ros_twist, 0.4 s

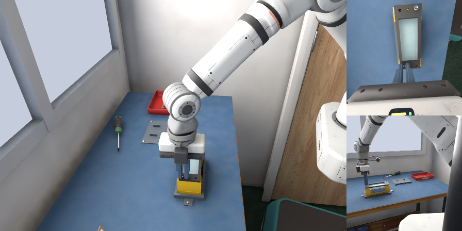R 510 417 883, 0 -1 -100, -95 -31 1, 7. Camera 318 852 1371, 38 -76 -54, -90 -43 -3

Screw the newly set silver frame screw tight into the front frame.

twist: {linear: {x: 0.000, y: 0.000, z: -0.001}, angular: {x: 0.01, y: -0.02, z: -1.60}}
gripper: {position: 0.022}
